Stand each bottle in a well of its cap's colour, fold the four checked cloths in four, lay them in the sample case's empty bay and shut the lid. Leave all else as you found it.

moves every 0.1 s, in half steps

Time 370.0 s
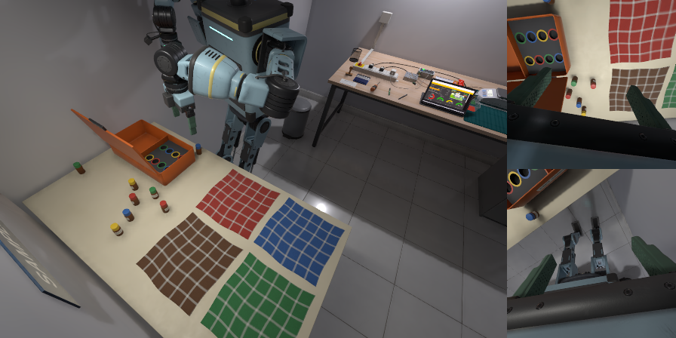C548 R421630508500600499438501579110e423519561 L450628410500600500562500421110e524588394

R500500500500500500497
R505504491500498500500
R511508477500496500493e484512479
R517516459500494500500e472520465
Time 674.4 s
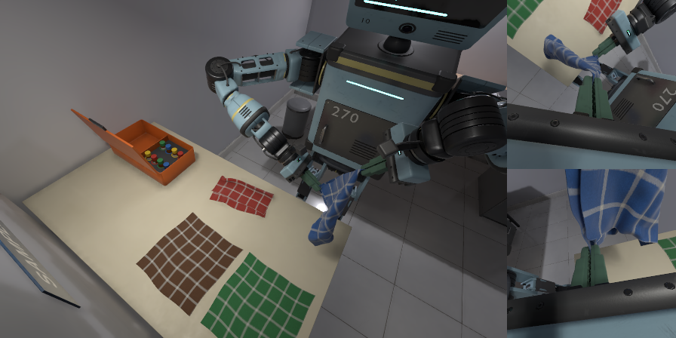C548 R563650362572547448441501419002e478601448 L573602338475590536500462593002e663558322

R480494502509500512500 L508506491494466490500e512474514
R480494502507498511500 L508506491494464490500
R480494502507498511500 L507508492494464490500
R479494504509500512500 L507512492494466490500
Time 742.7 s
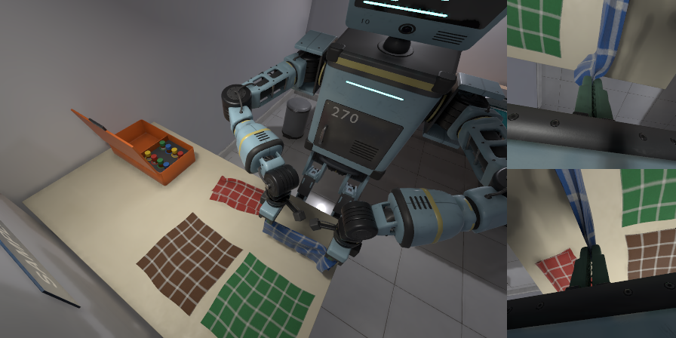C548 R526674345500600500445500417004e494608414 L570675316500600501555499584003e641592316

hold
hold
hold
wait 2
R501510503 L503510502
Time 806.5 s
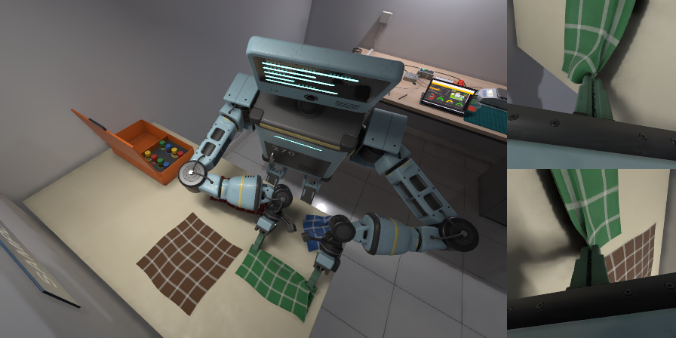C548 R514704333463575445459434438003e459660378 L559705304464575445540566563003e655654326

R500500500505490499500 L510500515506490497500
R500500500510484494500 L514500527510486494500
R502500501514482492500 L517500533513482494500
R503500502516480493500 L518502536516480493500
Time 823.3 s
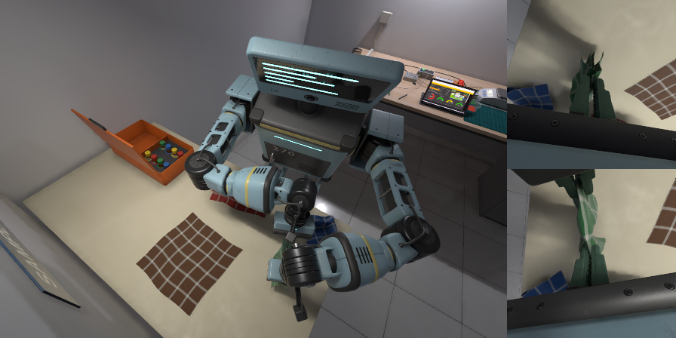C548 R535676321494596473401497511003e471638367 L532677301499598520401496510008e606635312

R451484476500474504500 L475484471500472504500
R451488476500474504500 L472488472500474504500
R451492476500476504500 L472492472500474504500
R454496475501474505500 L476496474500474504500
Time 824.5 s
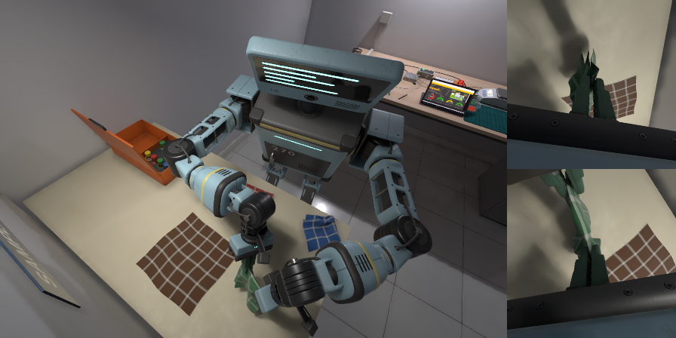C548 R506675305493593464413477456003e453634376 L517677286471596506414477455008e602635313

R481508489497476512500 L489508491496478511500
R491508495493484517500 L496508495493486517500
R498508499489494519500 L501510498489494519500
R505508503490498517500 L506510501487498518500
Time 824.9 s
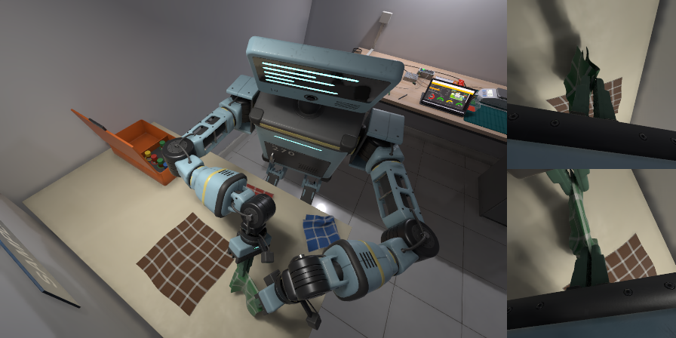C548 R504677304486590458421464450003e453634376 L516679285460592497422464449008e608639312

R509508505491500516500 L507508504489500514500
R509508505491500511500 L506506506493500512500
R507506504493500508500 L504506505495500509500
R503502502497500505500 L503502502
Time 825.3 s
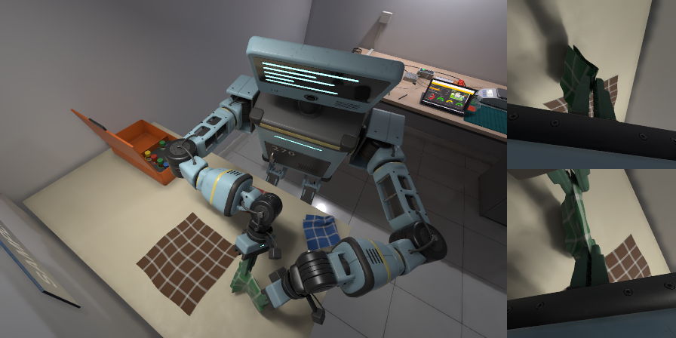C548 R506678305479586453424455452003e454634375 L517680286453588492425455451008e615642312

hold
hold
hold
hold
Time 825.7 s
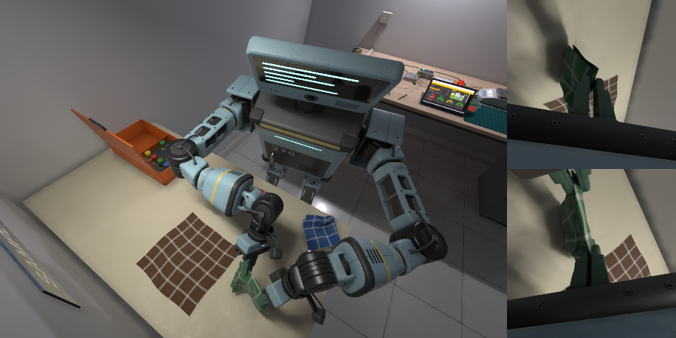C548 R506678305478586453425455452003e455634375 L517680286453588492425455451008e616642312

hold
hold
hold
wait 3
R503508502499500502500 L503510502499500502500
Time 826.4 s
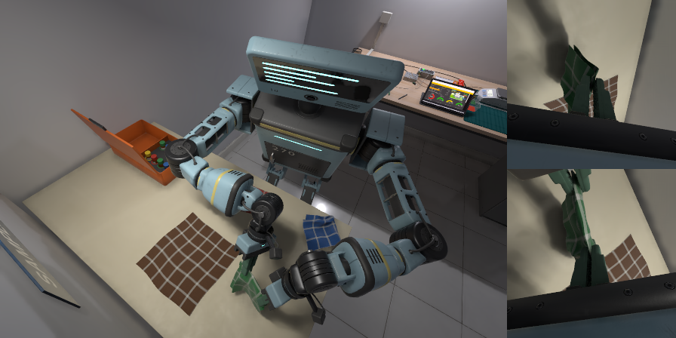C548 R506678305478586453425455452003e455634375 L517680286453588492425456451008e616642312

R509518505497500505500e508500495 L509518505497500505500
R517524510495500509500 L517524510495500509500
R526522515493500512500 L524522514493500512500e550514506
R533518522494498510500 L533518519494500510500
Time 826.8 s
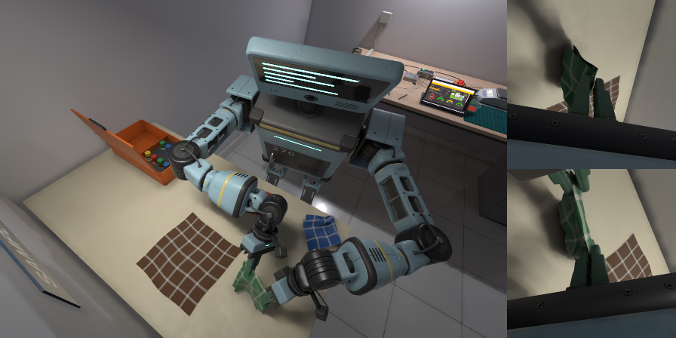C548 R509683307473583451427449454003e457635373 L520684289448585489428450453008e623646313

R537514524495500509500 L538512522495500509500
R539510525496500507500 L540510526496500507500
R540510526496500507500 L540510526497500505500
R542508527497500505500 L540508526497500505500
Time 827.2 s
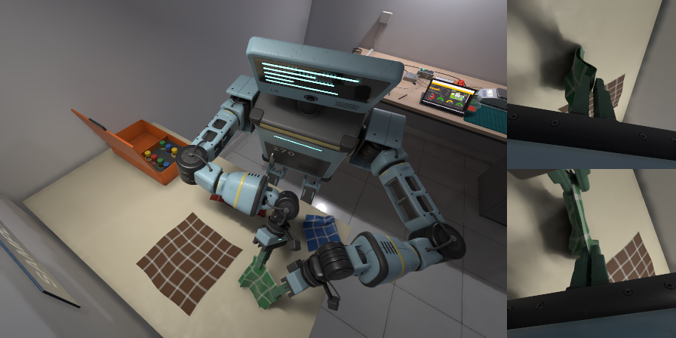C548 R518685312469579448430444456003e463637370 L529687294443581486431444454008e635648316

R540506526498500503500 L540506526
R540508526498500503500 L540508526498500503500
R540512526 L539512525
R539518525e531508490 L537520524
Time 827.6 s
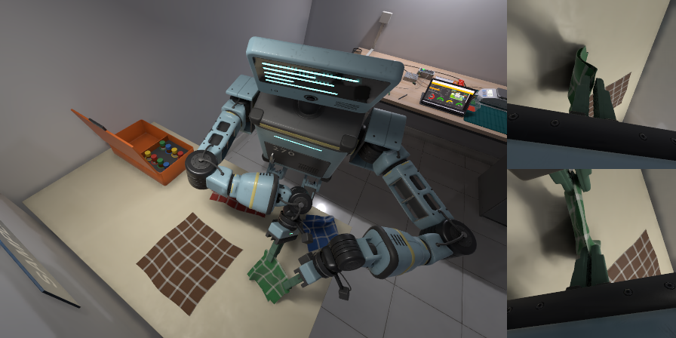C548 R527687318467578447432441456003e470639367 L538689300441579485432441455008e646649320

R535524523e530512492 L535526523
R534530520e527516493 L533530522
R533534519 L532532521500502500500
R530532520 L533532519
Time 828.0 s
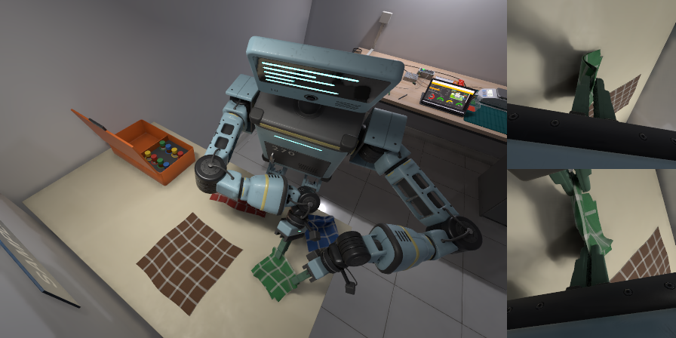C548 R533693322467578447432441456003e477642366 L544694304441580485432442455008e653651324

R530532520 L531534518
R530532520 L530534520
R530532520 L528532519
R528524519499498497500 L527524518501500498500
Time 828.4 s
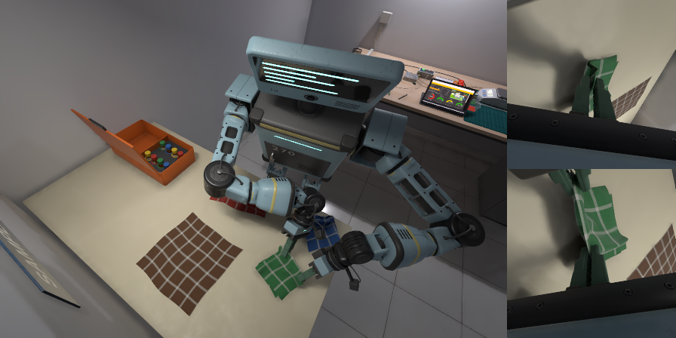C548 R541701327467578447432441456003e483647365 L552702309441579486432441456008e660652328

R525514517502498497500 L526514515503500495500
R521506512503500495500 L521506512504500493500e511488504
R516502509503500495500 L516504509503500495500e506488501
R509502505502500497500 L509500505502500497500
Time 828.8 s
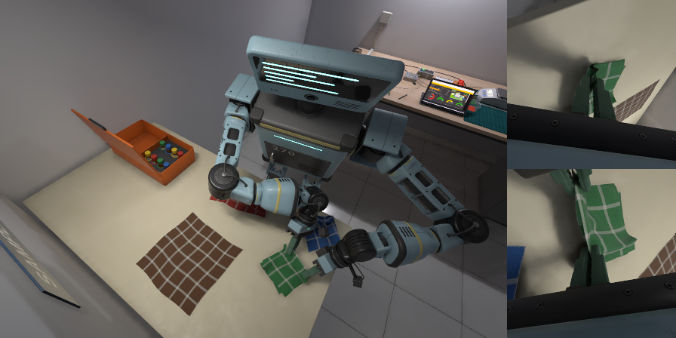C548 R545703330470580448430445455003e485650365 L556704312444582487430445454008e663651330

hold
hold
hold
R500498500500500500527 L500500500500500500522
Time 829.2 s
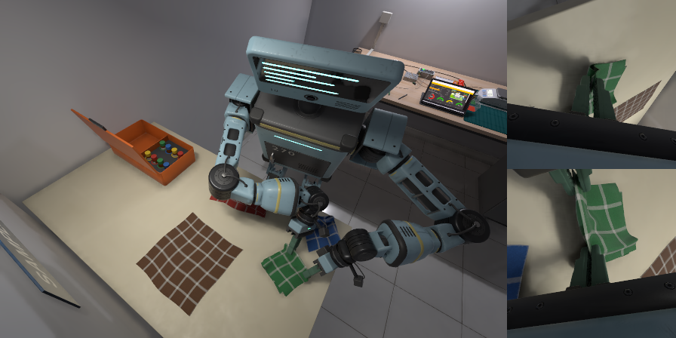C548 R546703330470580448429445455003e485650365 L557704312445582488430446454008e663650330

hold
hold
hold
R502498501 L503492502501500498500
